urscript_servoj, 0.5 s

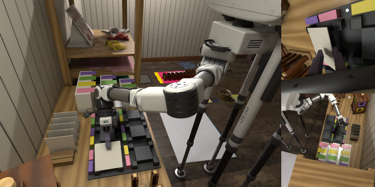R joints -49 96 109 105 -74 -97 -58, 722 106 76, -1 53 -85, 1 -85 -53, 24. Torso joints 661. Base. Camera 697 601 659, -18 -81 -55, -98 19 4
servoj([-0.8484, 1.6821, 1.9067, 1.8391, -1.2918, -1.6883, -1.0154])
rq_move(200)
set_torso([0.661])
set_base([0.000, 0.000, 0.0000])

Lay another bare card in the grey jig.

servoj([-0.8115, 1.6277, 1.9409, 1.8105, -1.2501, -1.6745, -1.0450])
